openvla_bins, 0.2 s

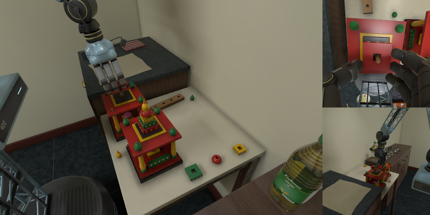R -194 -100 715, 19 76 62, 40 52 -75, 54, tips 0 -39 176, 30 38 178, 0 38 178, -30 33 178. Base. Camera 1364, -7 -77 -63

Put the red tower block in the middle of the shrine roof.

129 139 138 128 128 128 65 128 128 128 128 128 128 128 128 128 128 128 128 128 128 128
